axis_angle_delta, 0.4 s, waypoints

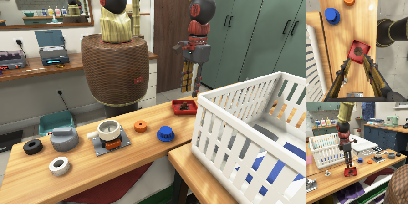R 535 -9 98, 0 0 -100, -95 30 0, 42. Camera 835 -527 391, -60 61 -52, 71 71 1

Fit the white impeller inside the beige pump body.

position: 11.8 10.9 -1.3; rotation: 0.17 0.99 -0.01 0.2
